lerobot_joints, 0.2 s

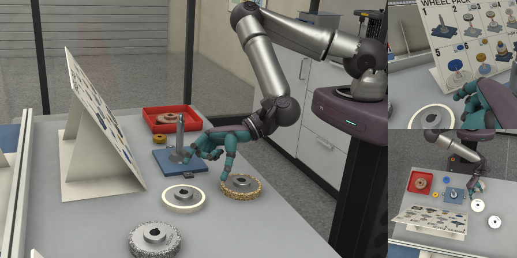R joints 42 77 62 124 21 -76 -11, 572 72 68, 60 37 -71, 65 -75 16, 57, tips 14 -2 125, 15 96 125, 6 44 74, -10 40 66, -21 39 59. Torso joints 717. Base. Camera 935 792 504, -38 -84 -39, -92 40 5
{"j1.pos": 41.7, "j2.pos": 76.7, "j3.pos": 62.3, "j4.pos": 124.1, "j5.pos": 20.6, "j6.pos": -76.4, "j7.pos": -11.4, "grip.pos": 59, "thumb_x.pos": 14.4, "thumb_y.pos": -2.1, "thumb_z.pos": 124.5, "index_x.pos": 15.3, "index_y.pos": 95.7, "index_z.pos": 125.4, "middle_x.pos": 6.3, "middle_y.pos": 43.6, "middle_z.pos": 74.0, "ring_x.pos": -9.6, "ring_y.pos": 40.3, "ring_z.pos": 65.6, "little_x.pos": -21.3, "little_y.pos": 39.0, "little_z.pos": 59.4, "t1.pos": 717.5, "forward.pos": 0.0, "left.pos": 0.0, "turn_left.pos": 0.0}

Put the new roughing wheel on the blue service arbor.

{"j1.pos": 32.6, "j2.pos": 79.1, "j3.pos": 64.3, "j4.pos": 114.4, "j5.pos": 24.3, "j6.pos": -76.1, "j7.pos": -14.2, "grip.pos": 59, "thumb_x.pos": 14.6, "thumb_y.pos": -2.5, "thumb_z.pos": 124.5, "index_x.pos": 15.3, "index_y.pos": 95.5, "index_z.pos": 125.4, "middle_x.pos": 6.3, "middle_y.pos": 43.8, "middle_z.pos": 73.5, "ring_x.pos": -9.7, "ring_y.pos": 40.3, "ring_z.pos": 65.1, "little_x.pos": -21.3, "little_y.pos": 39.0, "little_z.pos": 59.1, "t1.pos": 717.3, "forward.pos": 0.1, "left.pos": 0.0, "turn_left.pos": 0.0}
